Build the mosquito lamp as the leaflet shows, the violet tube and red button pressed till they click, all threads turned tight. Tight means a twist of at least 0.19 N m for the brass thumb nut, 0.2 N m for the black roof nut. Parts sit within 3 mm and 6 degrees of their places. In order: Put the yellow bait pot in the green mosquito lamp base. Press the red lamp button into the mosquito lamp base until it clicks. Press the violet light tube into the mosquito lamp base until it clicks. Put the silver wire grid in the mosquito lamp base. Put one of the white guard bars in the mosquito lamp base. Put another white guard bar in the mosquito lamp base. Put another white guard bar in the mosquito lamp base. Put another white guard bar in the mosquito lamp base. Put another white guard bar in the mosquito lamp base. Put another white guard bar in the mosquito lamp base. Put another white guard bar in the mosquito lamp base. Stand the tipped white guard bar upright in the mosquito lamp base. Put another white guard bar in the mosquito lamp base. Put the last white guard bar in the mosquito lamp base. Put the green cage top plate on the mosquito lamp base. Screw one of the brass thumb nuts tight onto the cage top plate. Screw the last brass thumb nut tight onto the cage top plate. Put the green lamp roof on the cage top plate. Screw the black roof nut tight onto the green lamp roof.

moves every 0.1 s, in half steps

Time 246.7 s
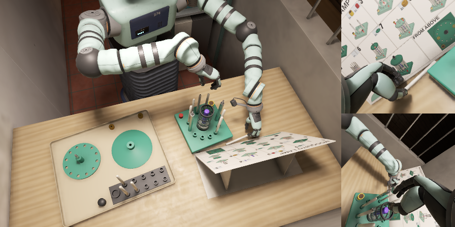C562 R536679378500600500596500472022t513522604i520557606m506557605e440641374 L587737357493600498460500592018t513476604i520446605m505446605e584687454

L499508497
L501522492498500499500
L500530494
L500530500
L499524504
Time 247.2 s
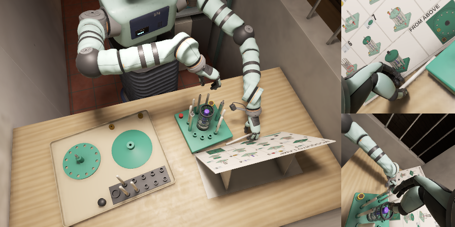C562 R536679378500600500596500472022t513522604i520557606m506557605e440641374 L587744356494600497460500592017t512476604i520446605m505447605e582690453

L497518503
L497512501m500498500
Lm501497501
hold
Lm501496501
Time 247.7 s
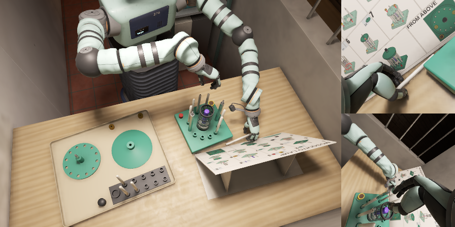C562 R536679378500600500596500472022t513522604i520557606m506557605e440641374 L587746356494600497460500592017t512476604i520446605m506447604e581691453

Lt500498500i500503500m500500501
Lt500496500i500505500m500503501
Li500505500
Lt500495500i500505500m500504501
Lt500495500i500505500m500504500
Lt500495500i500505500m500504500
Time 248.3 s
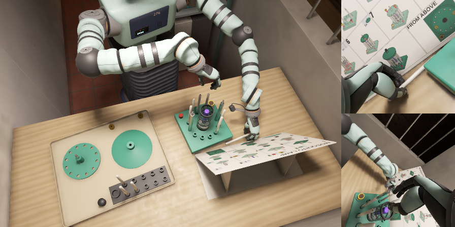C562 R536679378500600500596500472022t513522604i520557606m506557605e440642374 L587746356494600497460501592009t512474605i520452606m506451605e581691452

Lt500494500i500506500m500504501
Lt500499499i500501499m500504500
Lt501495498i499503498m500501499
Lt501492497i498504498
Li499503499
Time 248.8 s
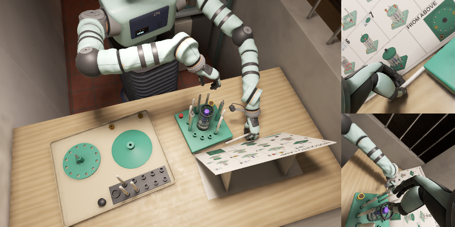C562 R536679378500600500596500472022t513522604i520557606m506557605e440642374 L587746356494600497460500592006t512473605i520455605m506454605e581691452

hold
hold
L499492502
L501476504m499502500
L504458508i499504499
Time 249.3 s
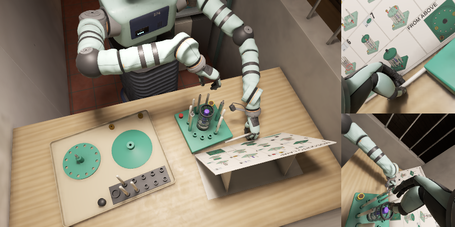C562 R536679378500600500596500472022t513522604i520557606m506557605e440642374 L588744356494600497460500592006t512472604i520454606m506453605e582691453

L504448512
L504452512
L503462510e508478501
L502478507
L499492502
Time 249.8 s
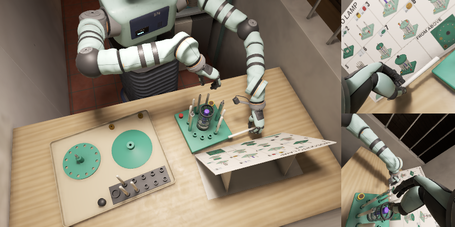C562 R536679378500600500596500472022t513522604i520557606m506557605e440642374 L589734358494600497460501592005t512472604i520454606m505453605e586685456

hold
hold
hold
hold
L510480514
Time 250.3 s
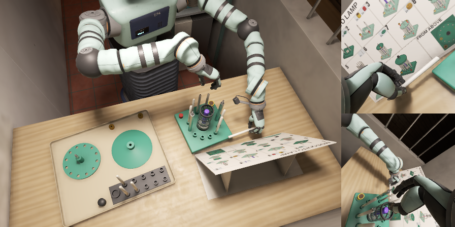C562 R536679378500600500596500472022t513522604i520557606m506557605e440641374 L589734358494600497460500592005t512472604i520454606m505453605e586685455

L520464526501502496500
L519458530506508483500
L515460529511514470500
L511464527513518464500
L507466528513518464500
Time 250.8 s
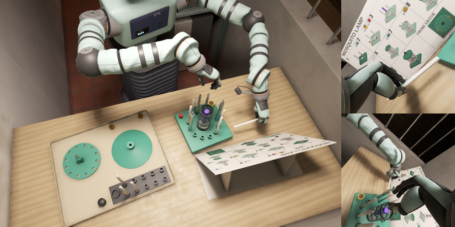C562 R536679378500600500596500472022t513522604i520557606m506557605e440641374 L595724366516599504471501596005t512472604i520454606m505453605e590679460

L504468531511518464500
L500468534510520461500t500493499m500503498
L496468535508518460500
L492468535507518462500
L485468535505518462500
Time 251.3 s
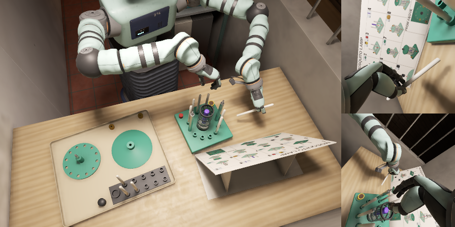C562 R536679378500600500596500472022t513522604i520557606m506557605e440642374 L596715375552585505489501599005t512472605i520455606m505453605e594673466

L480468533504518461500
L476468530503518463500
L475470527503518463500
L473472528499518461500
R501496503 L468476529497518461500
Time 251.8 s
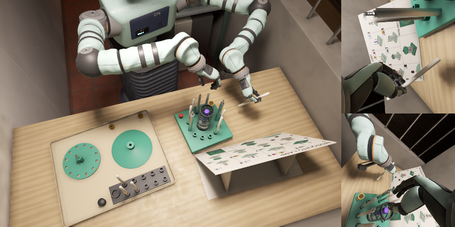C562 R536679378500600500596500472022t513522604i520557606m506557605e440642374 L590707383579560493508502600005t512472605i520455606m505453605e596670471

R521496512500502500500 L466482530497518461500e502498505
R544496520 L463488531497518463500
R556494527498502499500 L462494533495518462500
R562494529498502499500 L462498533493518461500
R562494529 L463500531490518462500
